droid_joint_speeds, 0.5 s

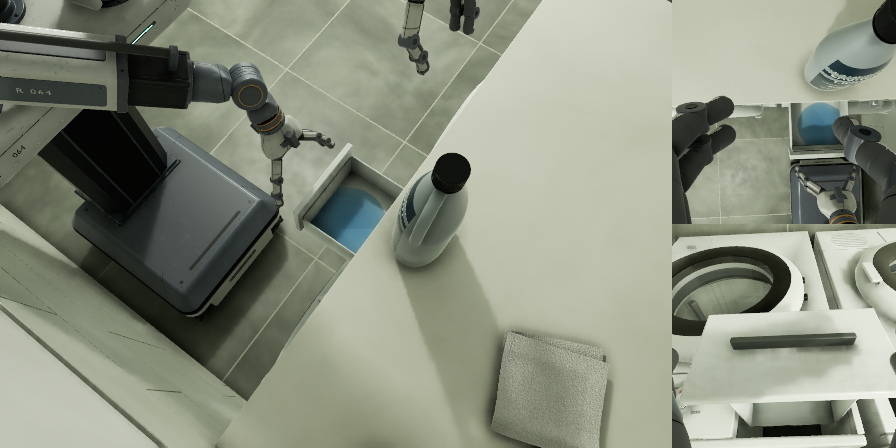R joints -46 68 76 -24 -51 -32, 477 162 813, 44 1 -90, -1 100 0, 126, tips 0 -85 140, 12 84 141, -12 85 140. L joints 14 113 138 8 -90 72, 649 291 1215, 41 -3 -91, -8 -100 0, 72, tips 0 45 146, 12 -44 147, -12 -44 146. Torso joints 711. Camera 806 -176 1777, -20 28 -94, 81 59 0

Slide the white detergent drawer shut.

[0.11, 0.04, 0.056, 0.01, 0.01, -0.11, 0.09, 0.000, 0.014, 0.000, 0.000, -0.032, 0.002, 0.000, -0.036, 0.002, 0.00, 0.00, 0.000, 0.00, 0.00, 0.00, 0.43, 0.000, 0.000, 0.000, 0.000, 0.000, 0.000, 0.000, 0.000, 0.000, 0.000]
